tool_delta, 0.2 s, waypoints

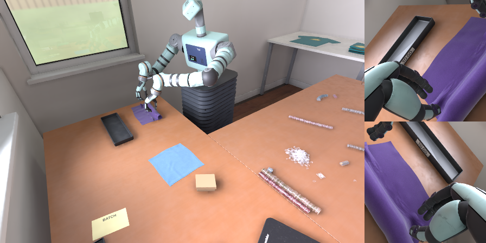R -298 643 1223, 18 98 7, -71 18 -68, 20, tips 13 23 104, 18 56 105, 3 56 105. L -218 642 1069, 14 98 12, 93 -17 32, 20, tips 12 -23 105, 18 -56 105, 3 -56 105. Base. Camera 714, -3 57 82, 100 5 0

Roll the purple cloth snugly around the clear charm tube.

R523478504478523512501t500499500i500501500m500499501 L524527505521523489501t500501500i500500500m500500500 B500500499
